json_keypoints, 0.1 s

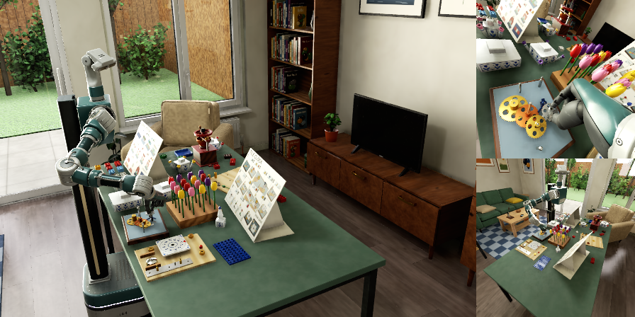R 211 -480 861, -18 20 -96, 69 72 2, 2, tips 15 33 124, 16 56 126, 7 43 68, -10 41 60, -21 40 55. Base. Camera 114 -2205 1787, 26 89 -38, 95 -30 -4
{"arm": {"points": [232.6, -504.2, 976.6, 203.1, -488.1, 860.9, 218.2, -472.4, 861.3], "thumb": [15.4, 32.9, 124.2], "index": [16.4, 55.9, 126.0], "middle": [6.5, 43.5, 67.7], "ring": [-9.8, 41.4, 60.5], "little": [-21.1, 40.0, 54.7]}, "base": [0.0, 0.0, 0.000]}

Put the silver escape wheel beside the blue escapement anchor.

{"arm": {"points": [233.2, -504.5, 967.0, 204.4, -487.3, 851.4, 218.2, -472.9, 851.8], "thumb": [16.1, 36.9, 123.2], "index": [17.1, 51.5, 124.7], "middle": [6.5, 43.9, 67.3], "ring": [-9.9, 42.1, 59.7], "little": [-20.6, 40.0, 54.8]}, "base": [0.1, 0.0, 0.000]}
